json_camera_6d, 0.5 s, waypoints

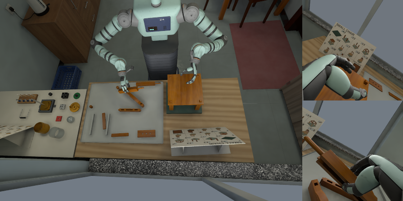R -175 -84 1192, 36 68 63, -24 73 -65, 21, tips 13 21 104, 18 54 105, 3 55 105. L 223 -147 1024, -77 58 26, -58 -81 9, 53, tips 13 -7 104, 18 -72 105, 4 -72 106. Base. Camera 2007, -12 -37 -92
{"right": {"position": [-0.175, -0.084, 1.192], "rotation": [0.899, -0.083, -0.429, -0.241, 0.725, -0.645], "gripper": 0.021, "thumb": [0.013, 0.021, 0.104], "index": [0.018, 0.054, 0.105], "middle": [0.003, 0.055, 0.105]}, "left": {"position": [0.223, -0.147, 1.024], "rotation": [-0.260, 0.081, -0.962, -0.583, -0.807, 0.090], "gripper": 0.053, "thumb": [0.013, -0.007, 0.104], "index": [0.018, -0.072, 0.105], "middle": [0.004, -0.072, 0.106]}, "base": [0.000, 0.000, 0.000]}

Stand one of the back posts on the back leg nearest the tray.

{"right": {"position": [-0.023, -0.090, 1.109], "rotation": [0.812, -0.211, -0.544, -0.356, 0.559, -0.749], "gripper": 0.006, "thumb": [0.014, 0.033, 0.101], "index": [0.018, 0.046, 0.102], "middle": [0.003, 0.050, 0.103]}, "left": {"position": [0.122, -0.131, 1.055], "rotation": [0.259, 0.172, -0.951, -0.484, -0.829, -0.282], "gripper": 0.053, "thumb": [0.013, -0.006, 0.104], "index": [0.018, -0.072, 0.105], "middle": [0.004, -0.072, 0.106]}, "base": [0.000, 0.000, 0.000]}
